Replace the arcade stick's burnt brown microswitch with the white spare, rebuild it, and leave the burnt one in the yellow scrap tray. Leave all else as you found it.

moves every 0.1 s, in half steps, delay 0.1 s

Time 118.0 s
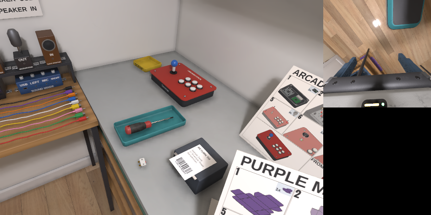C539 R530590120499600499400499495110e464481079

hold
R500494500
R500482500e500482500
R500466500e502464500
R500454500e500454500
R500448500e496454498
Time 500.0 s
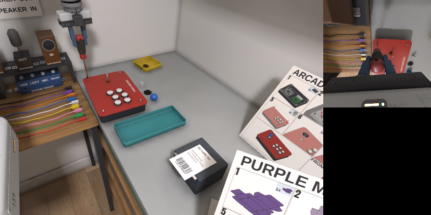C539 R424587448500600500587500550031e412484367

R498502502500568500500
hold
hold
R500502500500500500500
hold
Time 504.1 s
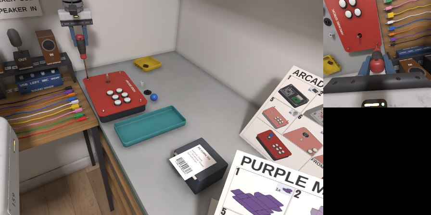C539 R425587448500600500405500470031e413484367

R500502498500616500500
R500502498500616498500
R500502500500616500500
R500502500500616500500
R498502500500616500500
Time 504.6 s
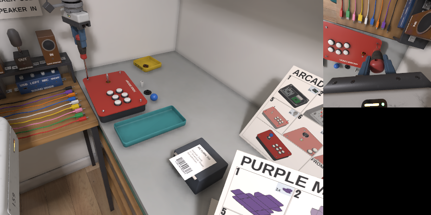C539 R425587448499600500429499570031e413484367

R498502500500616500500
R498502500500616500500
R500502500500616500500
R498502500500614500500
R500502502500616500500
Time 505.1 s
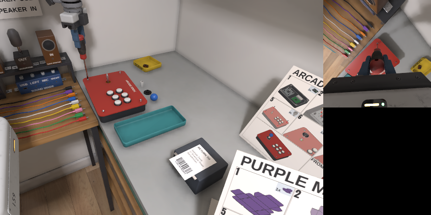C539 R424587448500600500528500596031e412484367

R500502502500616500500
R500502502500616500500
R500502502500608500500
R500502502500568500500
R500502500500524500500
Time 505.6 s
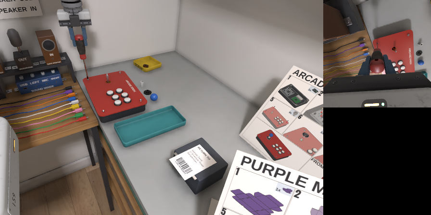C539 R424587448500600500598500522031e412484367

hold
hold
R500494500
R500488502500492500500
R498488500500452500500
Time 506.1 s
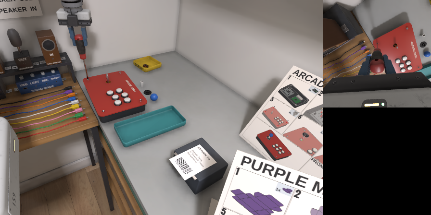C539 R424587448500600500599500512031e412484367

R498494498500408498500
R500498498500388498500
R500498498500384500500
R500498498500384500500
R500500498500384500500
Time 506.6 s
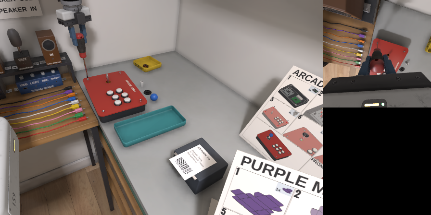C539 R424586448500600500563500578031e412483366

R502500498500384500500
R502498498500384500500
R502498498500384498500
R502498500500384498500
R502500500500384498500
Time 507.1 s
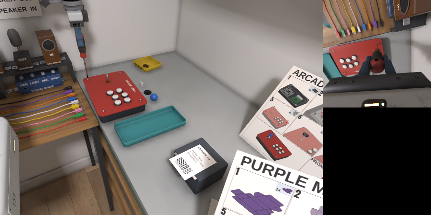C539 R424586448500600500451500587031e412483366

R502500500500384500500
R502498500500384500500
R502498502500384498500
R500500502500384498500
R500500502500384498500
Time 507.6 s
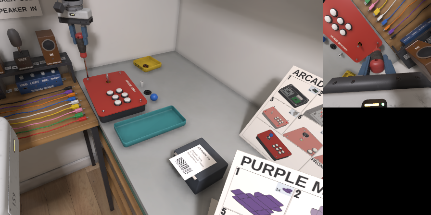C539 R425586448500600500400500497031e413483366

R500500502500384500500
R500498502500384500500
R500498502500384498500
R498500500500384498500
R498500500500384498500
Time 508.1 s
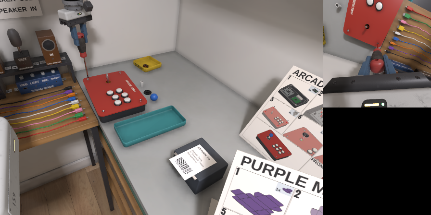C539 R425586449500600500456500410031e412484367

R498500502500392500500
R498506502500432500500
R500512500500484500500
R500510498500544500500
R502504498500592500500
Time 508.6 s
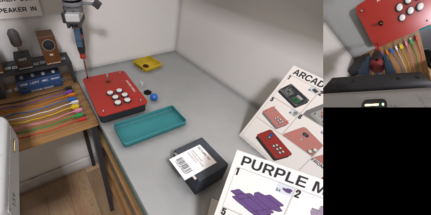C539 R424587449500600500510500401031e412484367

R502502498500612500500
R502502498500616500500
R502502498500616500500
R502502498500616500500
R502502498500616500500
